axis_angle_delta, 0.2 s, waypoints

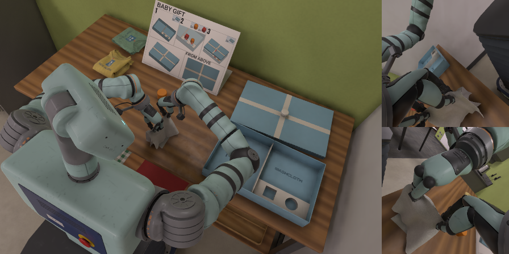R 454 36 117, 0 -2 -100, -4 100 -2, 0, tips 12 28 105, 17 40 105, 4 40 104. L 375 36 116, 0 -2 -100, -3 100 -2, 0, tips 12 -27 105, 18 -39 104, 6 -41 106. Base. Camera -87 -298 994, 51 21 -83, 47 -88 7

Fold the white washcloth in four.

right position: 0.1 0.5 0.5; rotation: -0.99 -0.13 0.04 0.5; thumb: 0.2 2.2 -0.9; index: -0.1 -1.3 -0.6; middle: 0.0 -0.4 -0.3
left position: -0.1 0.5 0.4; rotation: -0.91 0.42 -0.05 0.7; thumb: 0.3 -2.4 -0.9; index: -0.2 1.2 -0.6; middle: -0.2 0.7 -0.4
base: 0.0 0.0 0.0
